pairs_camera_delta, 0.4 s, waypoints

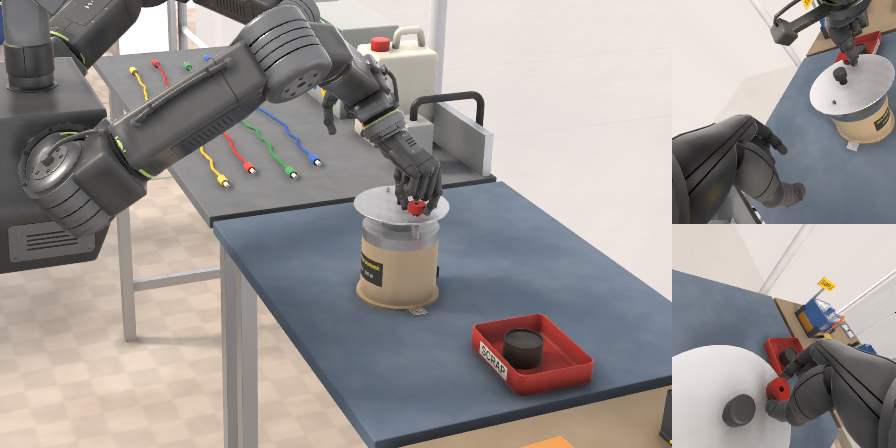R 121 -27 1680, -2 91 41, 84 24 -48, 14, tips 13 21 104, 13 57 105, 5 38 52, -9 36 47, -18 35 42. L 21 -156 1851, -2 91 41, -99 -8 11, 25, tips 13 -13 104, 13 -65 105, 6 -36 62, -9 -34 55, -18 -33 50. Base. Camera 836, 2 -91 -41

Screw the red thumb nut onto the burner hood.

R: position x=-2 y=+1 z=+1 rotation rx=+1.2 ry=-32.5 rz=-14.5 grip=+14 thumb thumb_x=+0 thumb_y=-12 thumb_z=+0 index index_x=+0 index_y=+14 index_z=+0 middle middle_x=+0 middle_y=-1 middle_z=+5 ring ring_x=+0 ring_y=-2 ring_z=+3 little little_x=+1 little_y=-2 little_z=+2 | L: position x=+0 y=+0 z=+0 grip=-1 thumb thumb_x=+0 thumb_y=-1 thumb_z=+0 index index_x=+0 index_y=+1 index_z=+0 middle middle_x=+0 middle_y=+0 middle_z=+0 ring ring_x=+0 ring_y=+0 ring_z=+0 little little_x=+0 little_y=+0 little_z=+0 | base forward=+0 left=+0 turn_left=+0.0
